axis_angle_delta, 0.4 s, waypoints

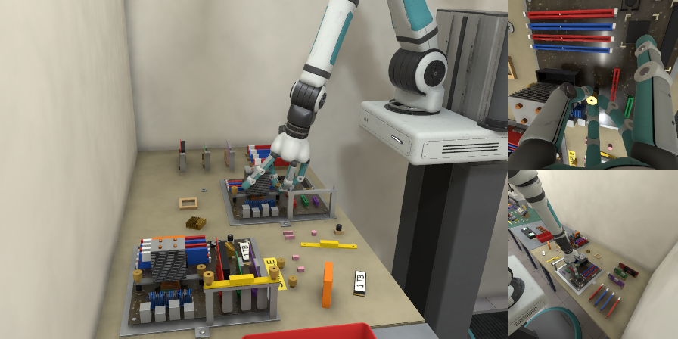R 437 49 852, 22 -11 -97, -58 79 -22, 12, tips 0 -14 147, 94 -30 144, 8 11 146, -8 12 147, -100 -32 140. Base. Camera 705 1086 1332, -18 -91 -38, -98 18 1

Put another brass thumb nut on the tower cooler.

position: 0.0 0.0 0.0; rotation: 0.83 -0.37 -0.42 0.1; gripper: 0.9; thumb: 0.0 0.1 -0.1; index: 0.0 0.0 0.0; middle: 0.0 0.0 -0.1; ring: 0.0 0.0 0.0; little: 0.0 0.0 0.0
base: 0.0 0.0 0.0
